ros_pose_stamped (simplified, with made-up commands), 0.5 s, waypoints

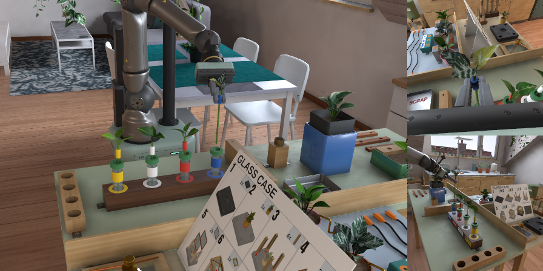R 550 114 296, 83 -15 -53, -17 -99 1, 12. Camera 1649 -369 711, -85 34 -41, 35 93 4
pose: {position: {x: 0.5504, y: 0.1139, z: 0.2960}, orientation: {x: 0.872, y: -0.074, z: 0.482, w: 0.045}}
gripper: {position: 0.0117}

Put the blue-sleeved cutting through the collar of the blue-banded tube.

pose: {position: {x: 0.5591, y: 0.1128, z: 0.2830}, orientation: {x: 0.915, y: -0.074, z: 0.395, w: 0.034}}
gripper: {position: 0.0113}
